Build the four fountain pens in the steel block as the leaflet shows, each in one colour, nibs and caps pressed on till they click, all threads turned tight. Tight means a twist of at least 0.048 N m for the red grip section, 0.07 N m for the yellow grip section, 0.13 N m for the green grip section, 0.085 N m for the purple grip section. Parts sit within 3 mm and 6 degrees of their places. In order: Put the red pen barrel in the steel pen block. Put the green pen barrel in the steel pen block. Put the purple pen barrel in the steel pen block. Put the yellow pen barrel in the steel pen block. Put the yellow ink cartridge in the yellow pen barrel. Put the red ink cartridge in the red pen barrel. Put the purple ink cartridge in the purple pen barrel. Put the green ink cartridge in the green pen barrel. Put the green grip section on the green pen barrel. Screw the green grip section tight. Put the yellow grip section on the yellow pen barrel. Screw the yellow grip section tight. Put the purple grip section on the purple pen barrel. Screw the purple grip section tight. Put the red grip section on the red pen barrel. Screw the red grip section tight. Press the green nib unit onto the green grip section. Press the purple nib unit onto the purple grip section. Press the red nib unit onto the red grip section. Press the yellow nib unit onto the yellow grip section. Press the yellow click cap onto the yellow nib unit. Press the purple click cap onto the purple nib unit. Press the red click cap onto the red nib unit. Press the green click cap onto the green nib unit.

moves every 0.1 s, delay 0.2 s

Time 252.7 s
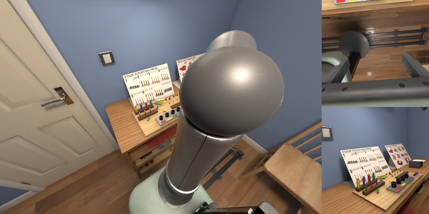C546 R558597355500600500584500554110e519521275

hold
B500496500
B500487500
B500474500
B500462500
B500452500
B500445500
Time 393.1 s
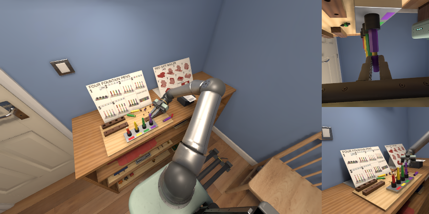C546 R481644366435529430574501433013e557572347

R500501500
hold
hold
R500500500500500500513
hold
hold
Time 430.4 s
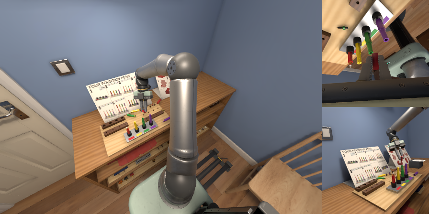C546 R467630361502579439598487487013e516543334

R456512464477490509500
R467516474483493507500
R481518485490496504500
R492512493496499502500
R498505498499500501500
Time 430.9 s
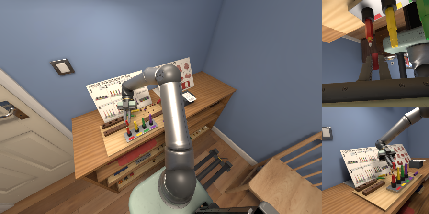C546 R447637345505553416600499505013e507559348

hold
hold
R500504500500500499500
R500508500
R500511501
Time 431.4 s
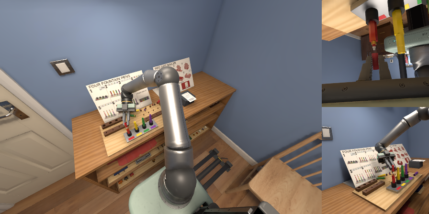C546 R447638344504553415600500505013e507560349

R500510500e501507505
R500506500
R500502500
hold
hold
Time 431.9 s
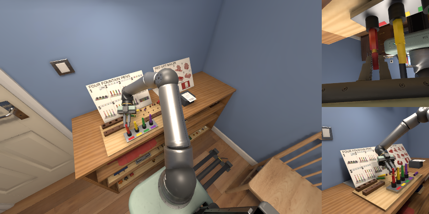C546 R447643344505553415600499505013e506563350

R500500500500500501500
R500500500499500503500
R500501500
R500502500
R500502500
R500502500
hold
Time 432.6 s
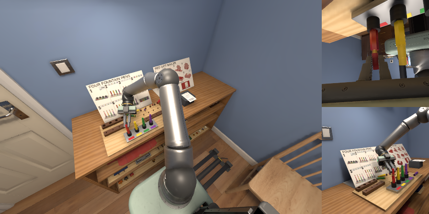C546 R447643344503552415600502505013e507563351

R499501500
hold
hold
R500500500500500501513
hold
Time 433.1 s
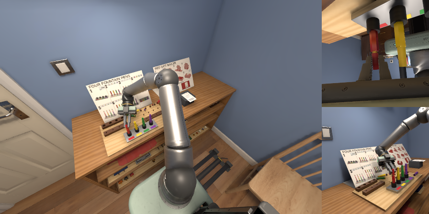C546 R447644344504552415600502505013e507564351

hold
hold
hold
hold
R500501500508497500500
R500501500517494501500
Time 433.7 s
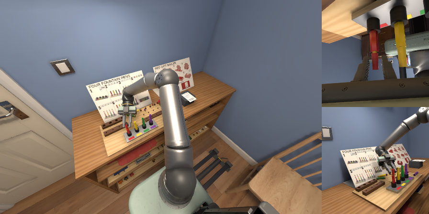C546 R447644344503552415600502505026e507564351

R499499499524491503500
R500500500530489504500
R500500500532488505500
R500500500532487507500e503460455
R500500500532488508500
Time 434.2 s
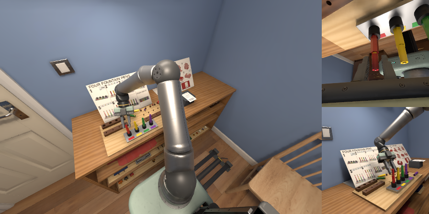C546 R446644344511585449597502524026e505545335

R500499500530489509500
R499499500524490509500
R500500500517489508500
R500500500509473505500
R500500500503456501500e510502506
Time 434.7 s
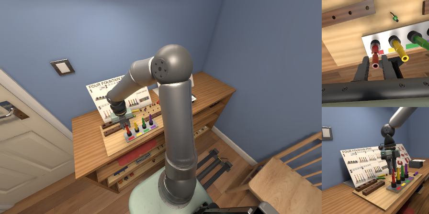C546 R446644344502600495590500543026e507531314

R500500501500448500500
R500500500499446500500
R500500500500445500500
R500501501500446500500
R500500500500446500500e515511521
